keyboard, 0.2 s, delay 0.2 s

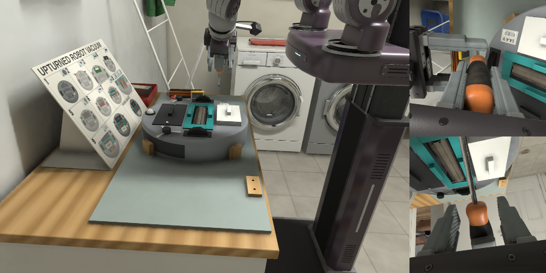R 54 220 908, -4 71 -71, 100 1 -5, 52. L 53 195 883, 4 75 66, -15 66 -74, 30. Base. Camera 436, 1 46 89, 100 -3 0

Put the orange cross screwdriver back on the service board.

R> x52 L> x9
